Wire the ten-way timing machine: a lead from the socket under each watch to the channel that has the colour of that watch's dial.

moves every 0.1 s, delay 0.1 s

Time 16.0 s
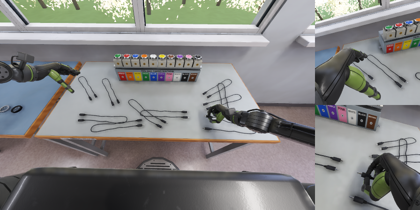C555 R572627320458591504516503599001t518534606i519556608m507545563r490541556l478542551e635553242 L401588347541590515515509402096t515512623i521394624m504394625r487393622l472396602e367551242 E501556

R492449509495513500500t500505496i500490494
R491452512494515500500t500507496i500489493
R488456516494516501500t501509495i502488492
R487460518494517501500t501510494i503486491
R485465521494518501500t501512493i502485490e491487545
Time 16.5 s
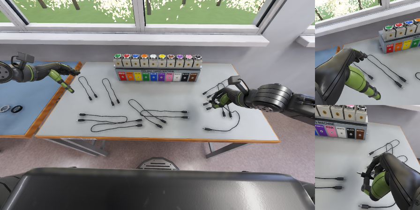C555 R567602326458591507541512590001t519534606i519556608m507545562r490543556l478542551e635549248 L401588347540590515515509402096t515512623i521394624m504394625r487393622l472396602e367551242 E501556

R484470522494518502500i503484490e485485547
R482478524494517503500
R482482525494517503500i503484489
R482489526495517503500
R482495527495517503500t501511493i503486490
